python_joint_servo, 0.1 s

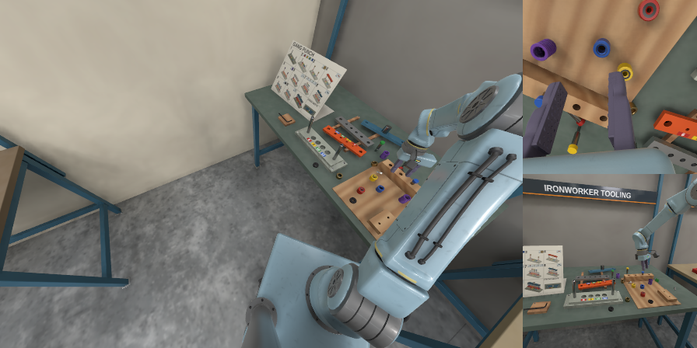R joints 13 38 -2 95 -22 72 -32, 539 -131 153, -25 1 -97, 1 100 1, 41. Torso joints 581. Camera 5 210 700, 51 20 -84, 36 -93 0
arm.servo_j([0.225, 0.667, -0.031, 1.656, -0.389, 1.257, -0.564])
arm.gripper.move(0.041)
torso.move(0.581)

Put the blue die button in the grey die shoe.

arm.servo_j([0.230, 0.754, -0.033, 1.659, -0.361, 1.155, -0.528])
